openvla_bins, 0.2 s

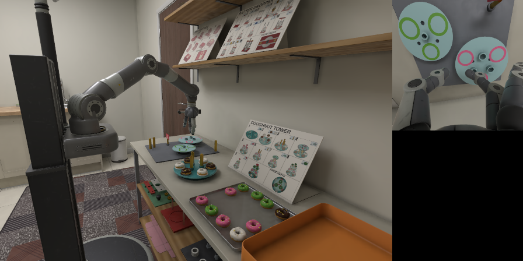R -31 1 1469, -1 97 24, -24 -24 94, 36, tips 0 -31 176, 30 122 159, 0 28 178, -30 124 157. Base. Camera 1246, 0 -97 -24

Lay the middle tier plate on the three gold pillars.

123 128 163 125 127 128 59 128 128 128 128 128 128 128 128 128 128 128 128 128 128 128
